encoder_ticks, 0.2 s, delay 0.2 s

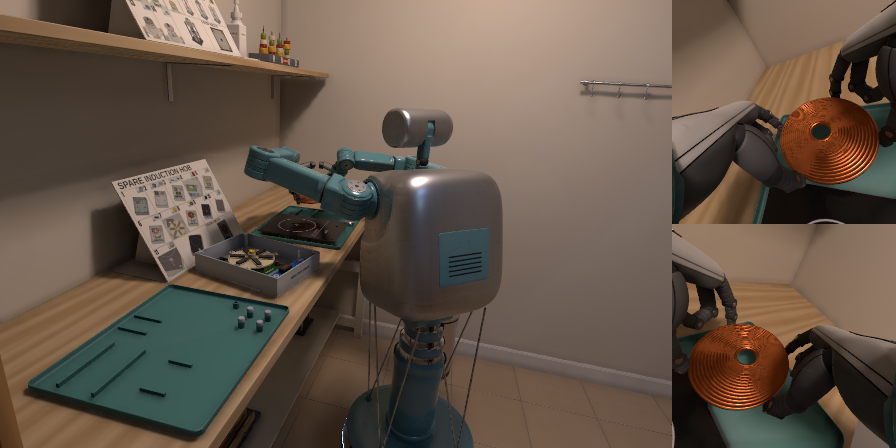R joints 108 -4 -86 71 56 -81 97, 614 111 89, 5 27 -96, 97 -25 -2, 43, tips 10 5 124, 20 91 125, 5 34 76. L joints 126 49 -113 94 89 -48 48, 631 221 91, -4 -23 -97, -100 8 2, 43, tips 12 -7 124, 20 -94 125, 6 -35 76. Torso joints 192. Base. Camera -875 766 529, 85 -42 -32, -42 -91 6
3272,1999,1069,2853,2690,1122,3147,43,10,5,124,20,91,125,5,34,76,3484,2610,765,3122,3058,1498,2591,43,12,-7,124,20,-94,125,6,-35,76,192,0,0,2048

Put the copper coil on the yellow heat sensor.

3258,2043,1085,2900,2713,1183,3042,28,14,7,124,23,87,125,5,34,76,3542,2630,716,3245,2938,1459,2839,28,16,-12,125,22,-91,126,5,-34,77,193,0,0,2048
